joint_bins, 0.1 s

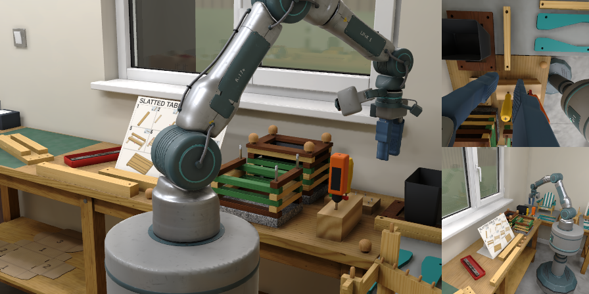R joints 50 29 91 1 60 -105, 406 -438 227, 0 1 -100, -82 57 1, 33. Torso joints 133. Base. Camera -1107 -351 647, 94 22 -27, 23 -97 0

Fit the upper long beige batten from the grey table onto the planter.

132 136 126 128 121 118 92 128 128 128 128
